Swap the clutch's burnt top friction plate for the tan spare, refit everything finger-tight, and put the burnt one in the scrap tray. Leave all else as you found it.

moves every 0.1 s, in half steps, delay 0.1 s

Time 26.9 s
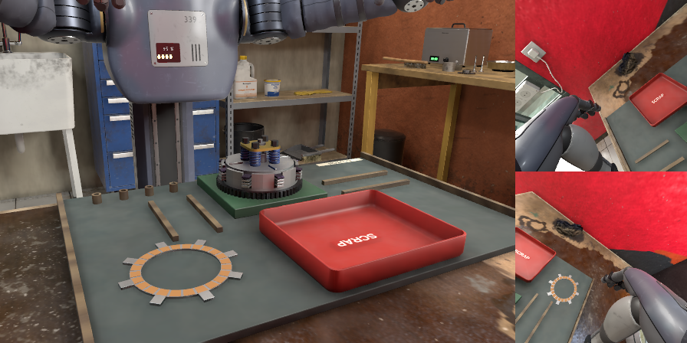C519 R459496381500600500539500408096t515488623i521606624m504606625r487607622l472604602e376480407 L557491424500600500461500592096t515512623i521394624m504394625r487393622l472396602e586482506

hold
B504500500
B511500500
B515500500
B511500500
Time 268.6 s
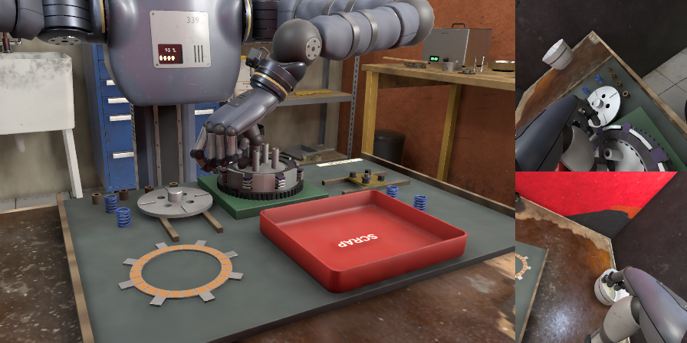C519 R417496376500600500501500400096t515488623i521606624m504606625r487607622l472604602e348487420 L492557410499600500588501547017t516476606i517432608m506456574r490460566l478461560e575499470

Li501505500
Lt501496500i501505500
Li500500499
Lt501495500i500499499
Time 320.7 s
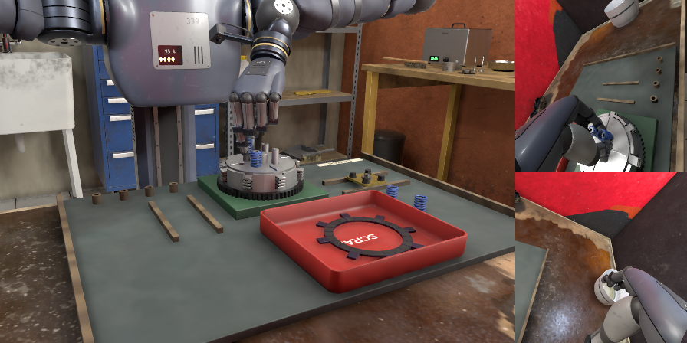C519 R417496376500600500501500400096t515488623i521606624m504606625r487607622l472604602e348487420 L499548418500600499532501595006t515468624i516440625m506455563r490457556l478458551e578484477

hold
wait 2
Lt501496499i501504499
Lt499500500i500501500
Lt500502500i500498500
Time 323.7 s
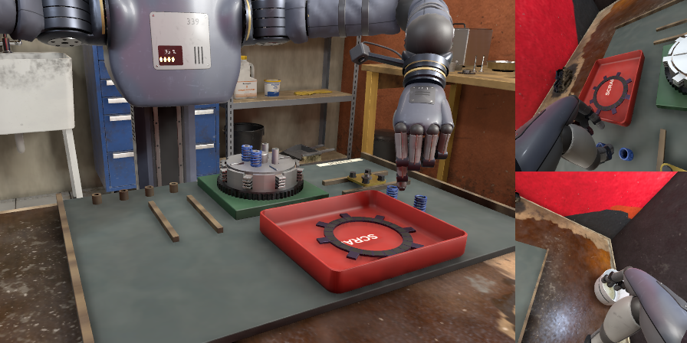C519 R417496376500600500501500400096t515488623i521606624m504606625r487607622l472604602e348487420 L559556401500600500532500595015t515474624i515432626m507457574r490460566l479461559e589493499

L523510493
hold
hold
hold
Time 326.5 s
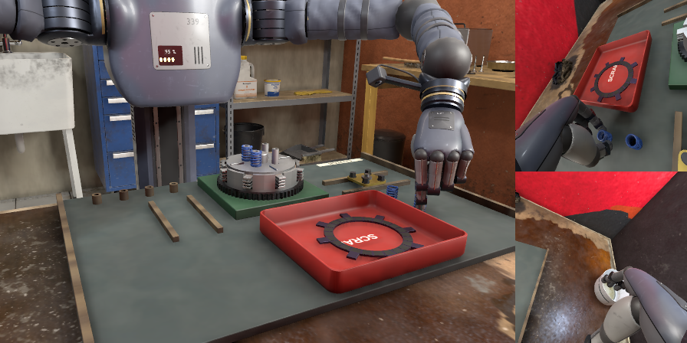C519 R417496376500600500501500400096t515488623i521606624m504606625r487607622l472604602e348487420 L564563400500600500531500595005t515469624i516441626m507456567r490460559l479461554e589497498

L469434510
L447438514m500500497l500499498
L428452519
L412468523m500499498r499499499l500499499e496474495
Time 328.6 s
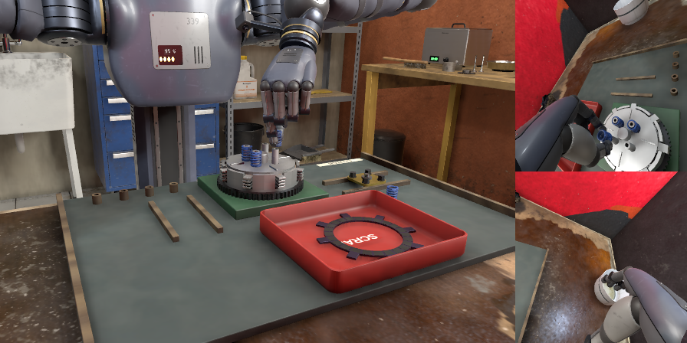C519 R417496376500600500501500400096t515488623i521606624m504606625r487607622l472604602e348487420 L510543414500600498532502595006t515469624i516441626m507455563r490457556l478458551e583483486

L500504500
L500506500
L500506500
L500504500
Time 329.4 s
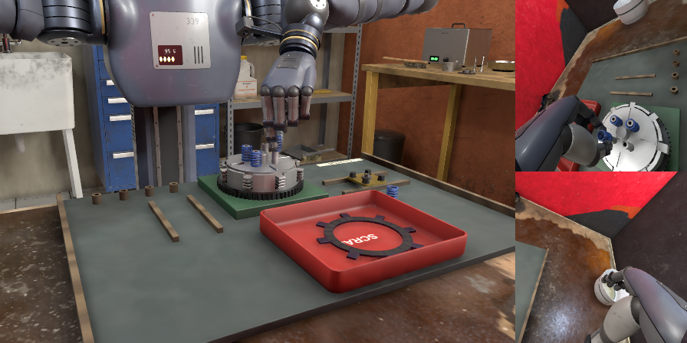C519 R417496376500600500501500400096t515488623i521606624m504606625r487607622l472604602e348487420 L510545414499600498532502595006t515469624i516441626m507455563r490457556l478458551e583484486

L500522500
L500520500
L501512502e497498497
L501504502e497494499
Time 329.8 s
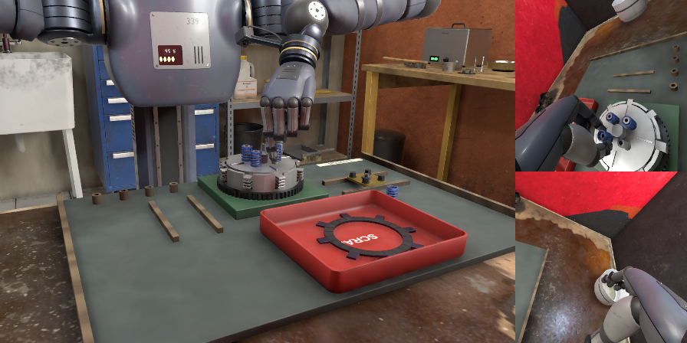C519 R417496376500600500501500400096t515488623i521606624m504606625r487607622l472604602e348487420 L510549414499600498532502595006t515469624i516441626m507455563r490457556l478458551e583486485

hold
hold
L500500500t500493499i501507498
Lt500498499i500503499
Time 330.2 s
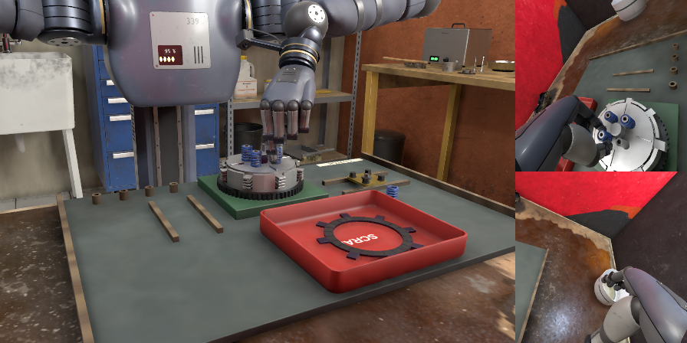C519 R417496376500600500501500400096t515488623i521606624m504606625r487607622l472604602e348487420 L510550414500600498532502595006t515469624i516441626m507455563r490457556l478458551e583486485

Lt500501500i500499500
Lt500502500i500498500
Lt500503500i499496500
Lt500504500i499496500
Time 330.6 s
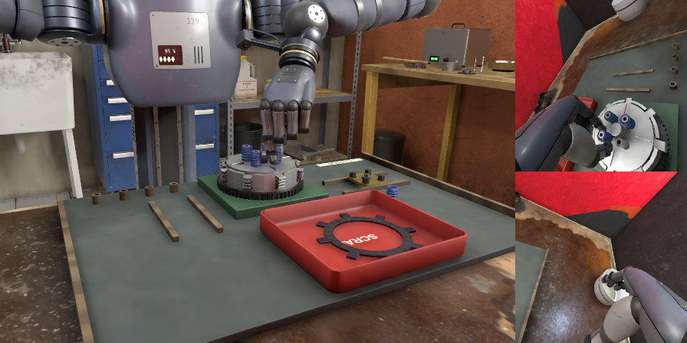C519 R417496376500600500501500400096t515488623i521606624m504606625r487607622l472604602e348487420 L510550414499600498532502595009t515471624i516439626m507455563r490457556l478458551e583486485

Lt500505500i499493500m500501505r500502504l501502502
Lm500501504r500501503l500501503
Lm499501508r500502507l501502506
Lt500502500m499500504r500500504l500500504
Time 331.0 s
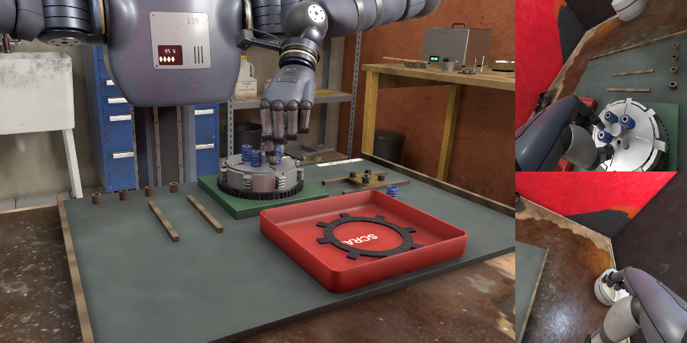C519 R417496376500600500501500400096t515488623i521606624m504606625r487607622l472604602e348487420 L510550414499600498532502595015t515475624i515433626m507456566r490458558l478460553e583486485

L500496500m500499504r500501503l500501502
L500472500m500500502r500500502l500500502
L502444499t500499500m500500502r500500502
L509428501499510498500t500498500m500500502r500500502
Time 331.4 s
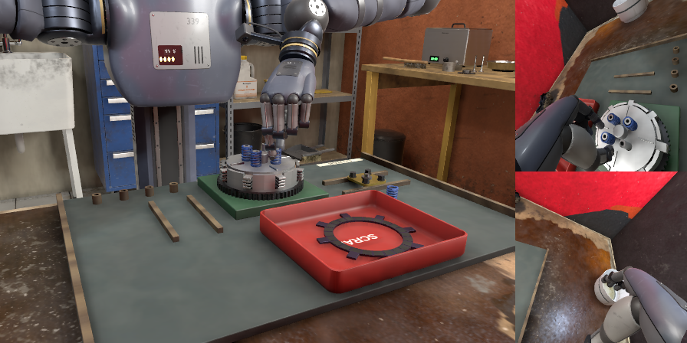C519 R417496376500600500501500400096t515488623i521606624m504606625r487607622l472604602e348487420 L510545414499600498532502595018t515476624i515431626m506456571r490459563l478460557e583484485

L521430498501522497500m500500502r500500502l501500501
L539464496502538499500m500500502
L555500494502552499500r500501501l500500501
L566520492502560499500r500501501l500501501e520554524
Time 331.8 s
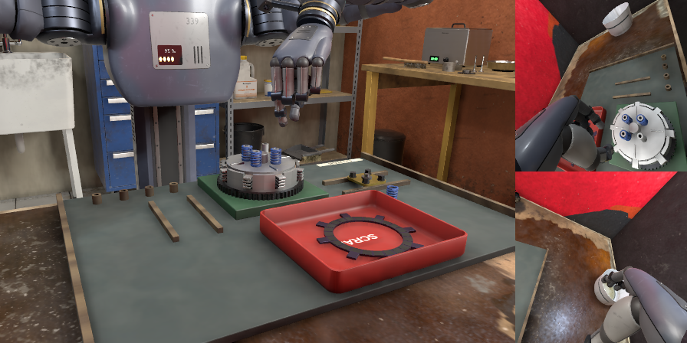C519 R416496376500600500501500400096t515488623i521606624m504606625r487607622l472604602e348487420 L516535414500600499551501586015t515474624i515431626m506457573r490459565l479460559e584480491

L566530494500564500500e514576510
L566538494500566500500e507588495
Re501502497 L573546494501572497500e497576482
L579552494501578497500e487554466
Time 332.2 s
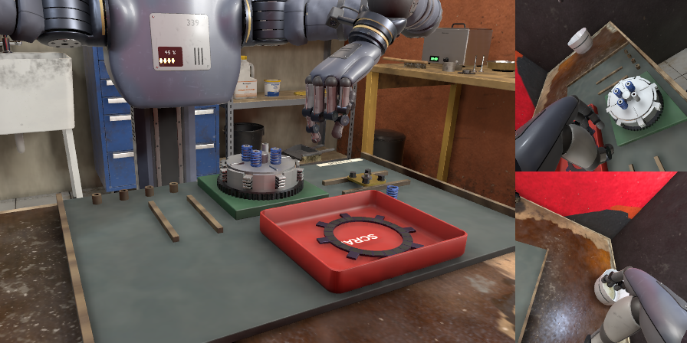C519 R417496376500600500501500400096t515488623i521606624m504606625r487607622l472604602e349488420 L531542412500600499586501552015t515474624i515431626m506457574r490460566l479461560e588495494

L583552492499582498500e479532450
L583552492499584498500e472526442
L574546493499576498500e468516437
L564540493501564497500e466500438
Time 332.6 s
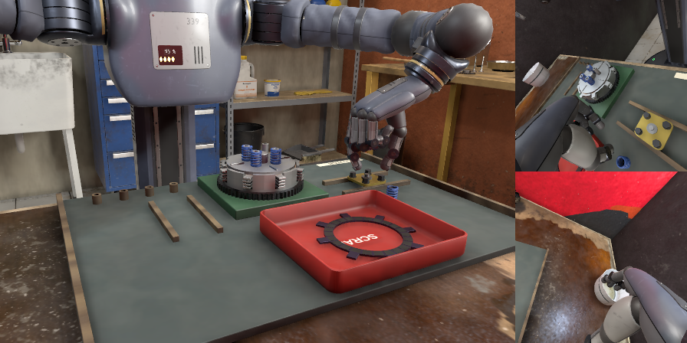C519 R417496376500600500501500400096t515488623i521606624m504606625r487607622l472604602e349488419 L549553411499600499600501493015t515474624i515431626m506457574r490460566l479461560e584505485

L543524494501542497500
L516508498499518498500
hold
hold
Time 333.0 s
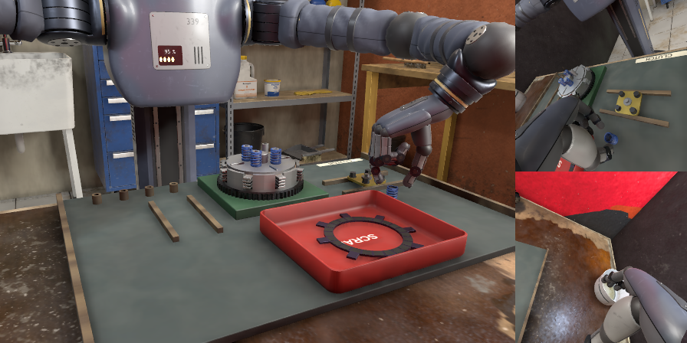C519 R417496376500600500501500400096t515488623i521606624m504606625r487607622l472604602e349488419 L556558410499600500595501468015t515474624i515431626m506457574r490460566l479461560e579506476

L502498499
hold
hold
L501500497
hold
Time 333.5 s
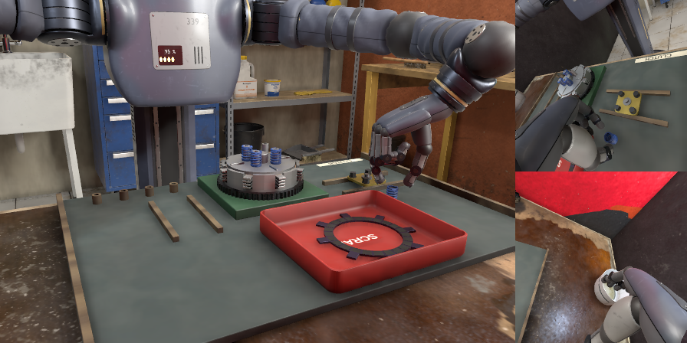C519 R417496376500600500501500400096t515488623i521606624m504606625r487607622l472604602e349488419 L556558410500600500595500468015t515474624i515431626m506457574r490460566l479461560e579505476

hold
hold
L498510501
L499520503
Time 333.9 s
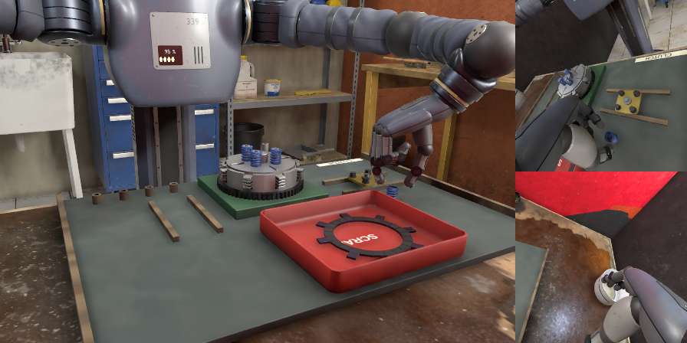C519 R417496376500600500501500400096t515488623i521606624m504606625r487607622l472604602e349488419 L556558410500600500595500468015t515474624i515431626m506457574r490460566l479461560e578505476

L499526503
L500526500
L500516500
hold
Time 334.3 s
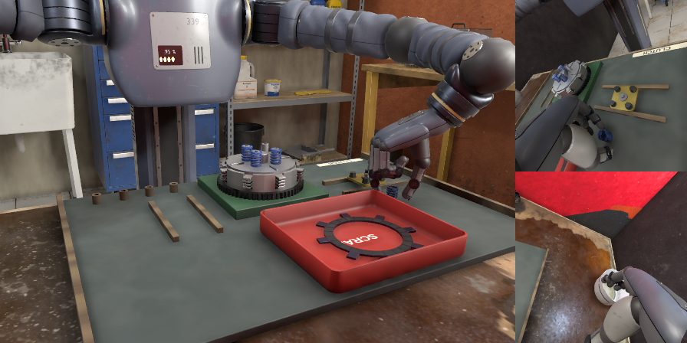C519 R417496376500600500501500400096t515488623i521606624m504606625r487607622l472604602e349488419 L556563410500600500595500468015t515474624i515431626m506457574r490460566l479461560e578508476

hold
Lt500496500i501508499
hold
Lt500496500
Lt500496500i500505500
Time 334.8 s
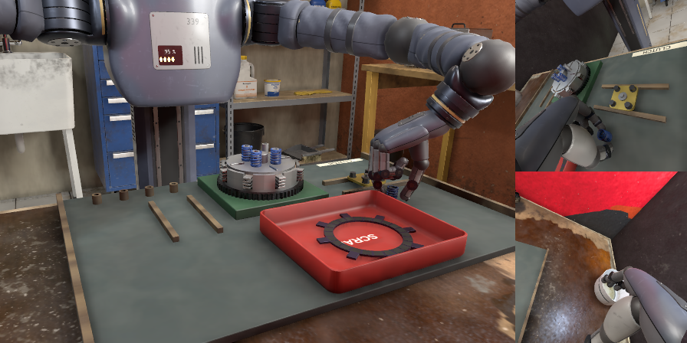C519 R417496376500600500501500400096t515488623i521606624m504606625r487607622l472604602e349488419 L556563410500600500595500468009t515471624i515438625m506457574r490460566l479461560e578508476

Lt500496500i500504500
Lt500496500i500504500
Lt500497499i500503499
Lt500493497i501507497m500500497r500500497l501499498
Lt501492497i502508497
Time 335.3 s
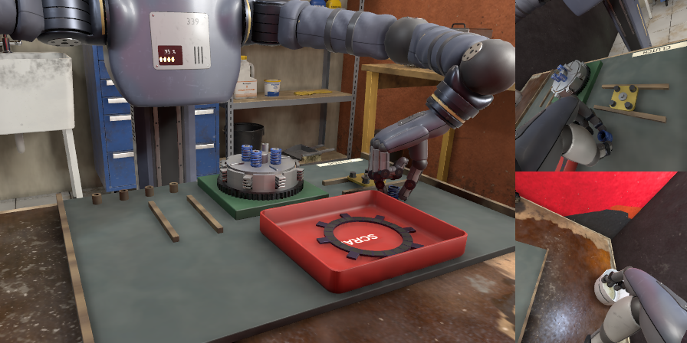C519 R417496376500600500501500400096t515488623i521606624m504606625r487607622l472604602e349488419 L556563410500600500595500468006t515469625i515440626m506457574r490460566l479461560e578508476

Lt501491498i502509498m500500497r500500497l501499497
Li501508498m500500497r500500497l501500497
Lm500500497r500500497
Lm500500497r500500497l500500498
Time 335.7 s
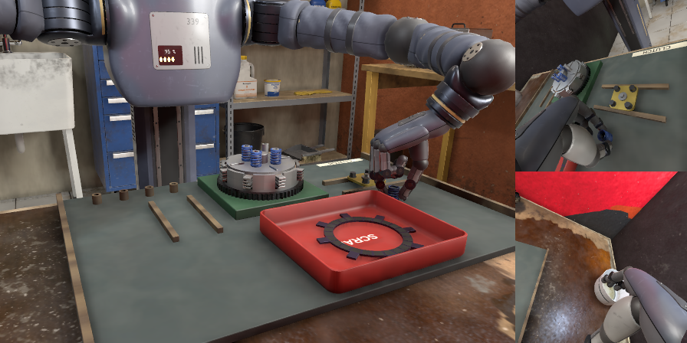C519 R417496376500600500501500400096t515488623i521606624m504606625r487607622l472604602e349488419 L556563410500600500595500468005t515469624i516441626m506456571r490460563l479460557e578508476

Lm500500497r500500497l500500498
hold
L498502501m500500497r500499497l500499498
hold
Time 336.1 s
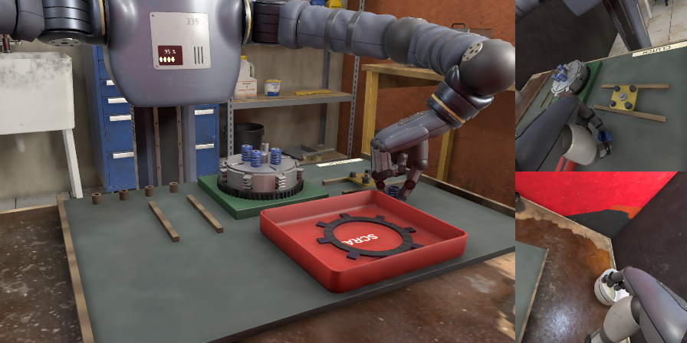C519 R417496376500600500501500400096t515488623i521606624m504606625r487607622l472604602e349488419 L556563410500600500595500468005t515469624i516441625m507456567r491460559l479460554e578508476

Lm500500497l500499498
hold
Lm500499498r499499499l500499499
L500496500
L496474501
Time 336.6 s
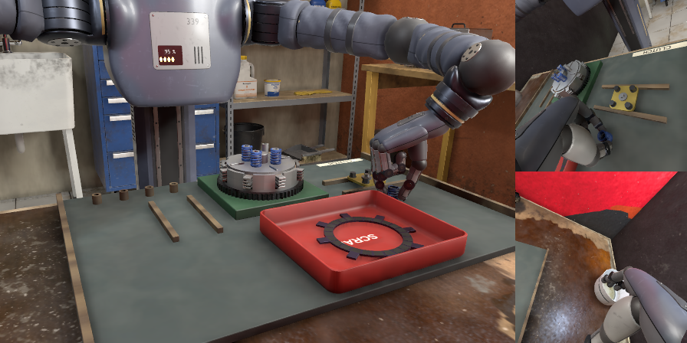C519 R417496376500600500501500400096t515488623i521606624m504606625r487607622l472604602e349488419 L556563410500600500595500468006t515469624i516441625m507456563r490459557l478459551e578508476

L491448504r500498499
L475436507e507470508
L455436511e507470508
L433450515e506476504
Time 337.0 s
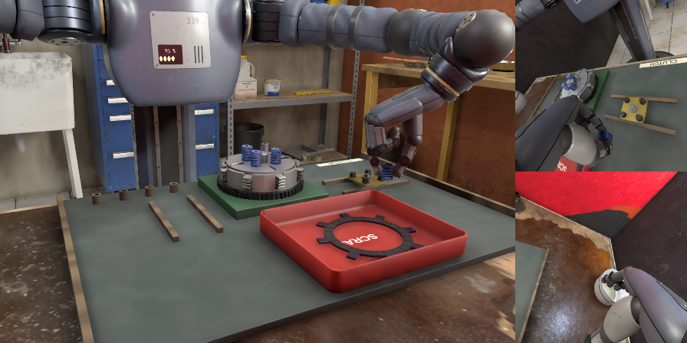C519 R417496376500600500501500400096t515488623i521606624m504606625r487607622l472604602e349488419 L552552411500600500595500468006t515469624i516441625m507455563r490457556l478458551e579504477

Re499496503 L418468521
L412478521
L410480521
L410482523
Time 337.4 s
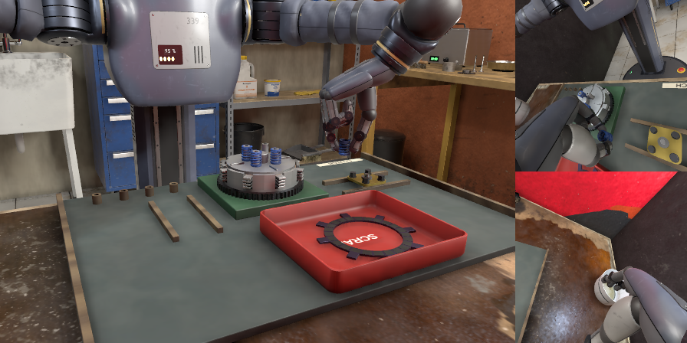C519 R417496376500600500501500400096t515488623i521606624m504606625r487607622l472604602e348487420 L534545415500600500595500468006t515469624i516441625m507455563r490457556l478458551e580500478

L410480521
L412480521
L416484521
L435494516
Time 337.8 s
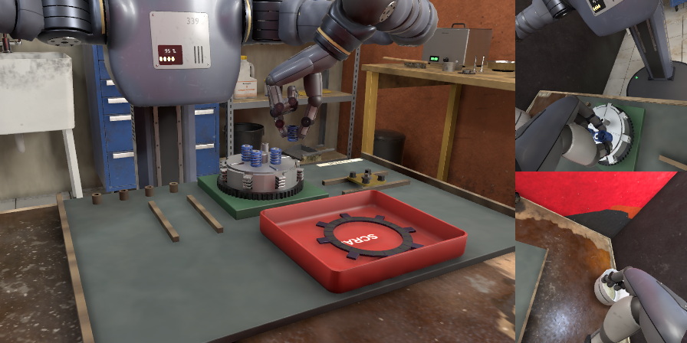C519 R417496376500600500501500400096t515488623i521606624m504606625r487607622l472604602e348487420 L514541420500600500595500468006t515469624i516441625m507455563r490457556l478458551e578499475

L455504511e492498486
L478506504e495496493
L494502502
hold
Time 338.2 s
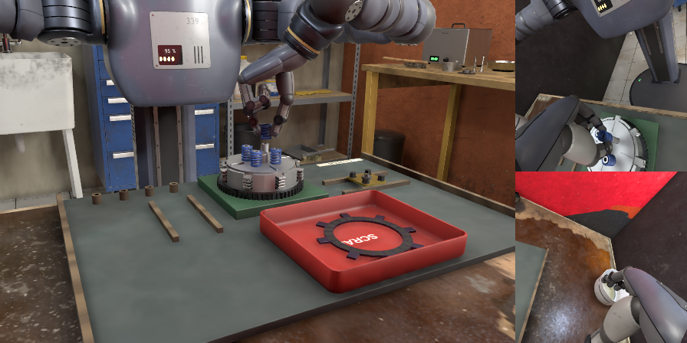C519 R417496376500600500501500400096t515488623i521606624m504606625r487607622l472604602e348487420 L506541422500600500595500468006t515469624i516441625m507455563r490457556l478458551e576499472

hold
L502502499501500502500
L503504501500500504500
L503504501
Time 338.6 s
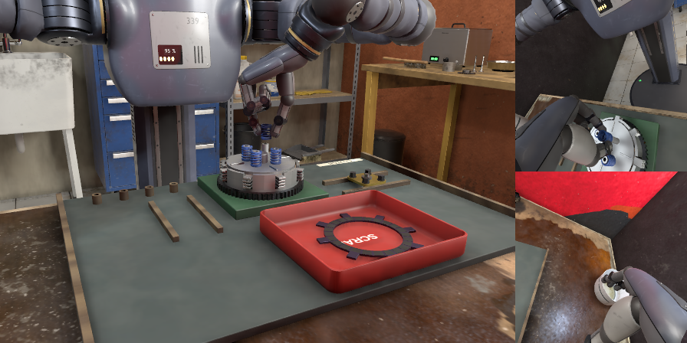C519 R417496376500600500501500400096t515488623i521606624m504606625r487607622l472604602e348487420 L506542422499600500595501469006t515469624i516441625m507455563r490457556l478458551e576499472

hold
L500504500
L498506501
L500506500
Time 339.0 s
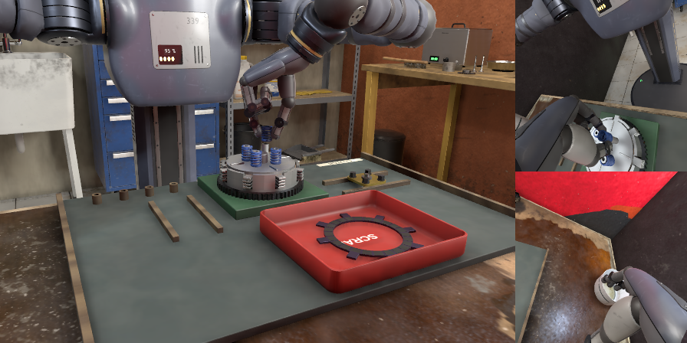C519 R417496376500600500501500400096t515488623i521606624m504606625r487607622l472604602e348487420 L506543422498600500595502468006t515469624i516441625m507455563r490457556l478458551e577500473

L500506500
L500506500
hold
hold
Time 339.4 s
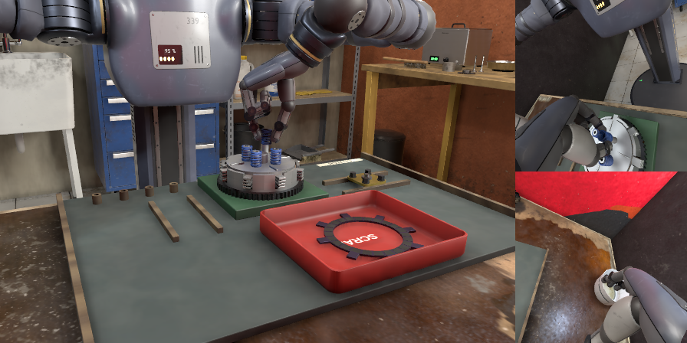C519 R417496376500600500501500400096t515488623i521606624m504606625r487607622l472604602e348487420 L506544422498600500595502468006t515469624i516441625m507455563r490457556l478458551e577501473

L500510500
L500520500
L501526502
L500526500
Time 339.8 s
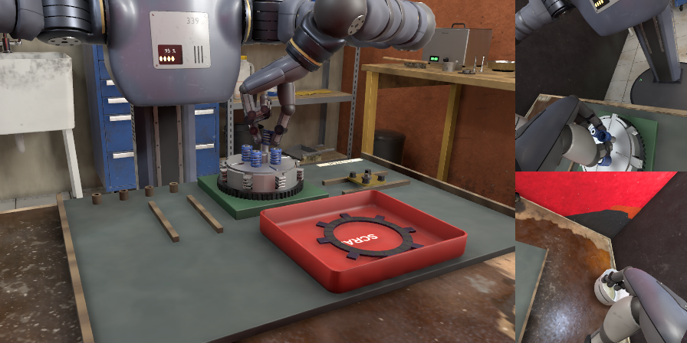C519 R417496376500600500501500400096t515488623i521606624m504606625r487607622l472604602e348487420 L506546422498600499595502468006t515469624i516441625m507455563r490457556l478458551e577501473

L500516500
L503506501
hold
hold
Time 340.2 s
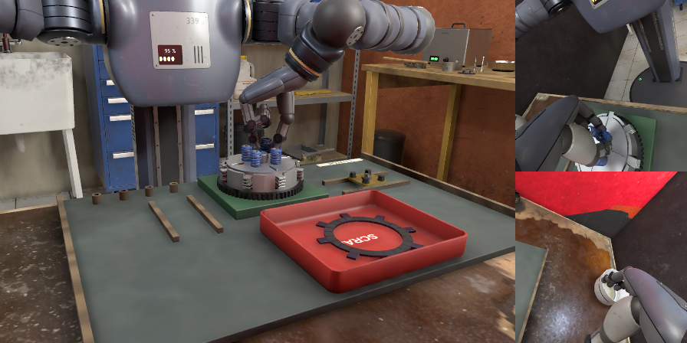C519 R416496376500600500501500400096t515488623i521606624m504606625r487607622l472604602e348487420 L506549422498600500595502468006t515468624i516440626m507455563r490457556l478458551e577503473

Lt502494498i501507498
Lt501498499i501502499
Lt500501500i500499500
Lt500502500i500498500
